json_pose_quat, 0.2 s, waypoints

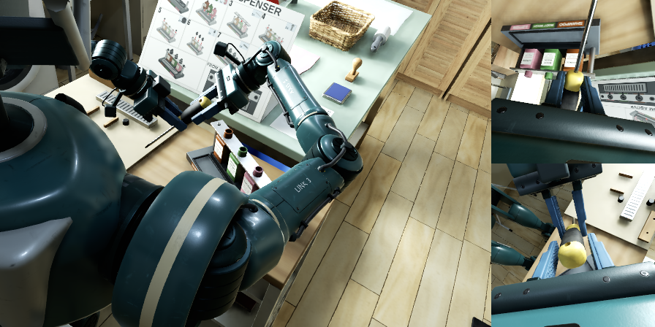R 499 -10 988, -37 62 -70, 86 50 -1, 46. L 480 22 959, 36 -62 -70, 86 50 0, 26. Base. Camera -166 -300 1536, 71 16 -69, 37 -92 16
{"right": {"position": [0.499, -0.010, 0.988], "rotation": [0.340, -0.460, -0.798, -0.189], "gripper": 0.046}, "left": {"position": [0.480, 0.022, 0.959], "rotation": [0.335, 0.460, 0.799, -0.193], "gripper": 0.026}, "base": [0.000, 0.000, 0.000]}

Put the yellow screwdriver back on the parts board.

{"right": {"position": [0.507, -0.026, 1.006], "rotation": [0.340, -0.461, -0.798, -0.190]}, "left": {"position": [0.481, 0.023, 0.959], "rotation": [0.336, 0.456, 0.801, -0.192], "gripper": 0.000}}
